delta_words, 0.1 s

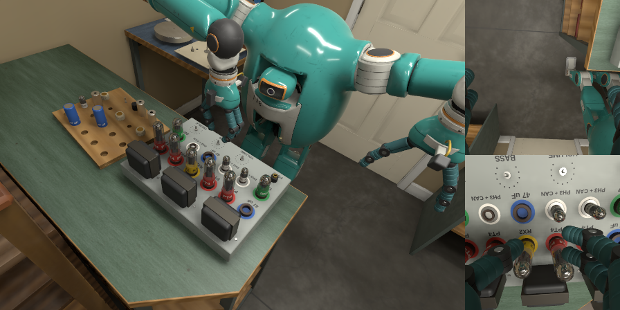R 16 457 511, 3 100 -1, 78 -3 -62, 37, tips 0 -27 145, 12 27 147, -12 27 147. L 377 377 319, 0 100 0, -79 0 61, 126, tips 0 75 145, 12 -74 147, -12 -74 147. Base. Camera 650, 8 73 68, 99 -11 0

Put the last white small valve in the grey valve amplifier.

R left 46 up 7 away 25 cw 2 open 1t500500500i500500500m500500500 L left 1 B500500500
